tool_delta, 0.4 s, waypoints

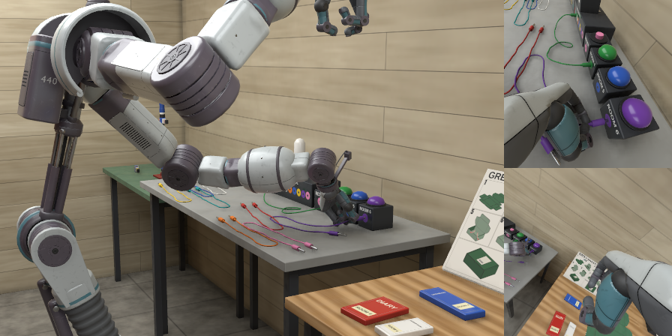R 193 -39 1394, 0 100 0, 89 0 46, 10, tips 24 37 133, 26 80 135, 9 54 93. L 319 530 1965, 66 75 -6, 42 -43 -80, 0, tips 22 -49 131, 28 -64 135, 9 -54 88. Base. Camera 553, 0 17 98, 100 1 0

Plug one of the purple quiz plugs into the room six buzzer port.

R500500500500500500499t500500500i500500500m500500500 L513500508t506478488i505522484m500500493 B500500500
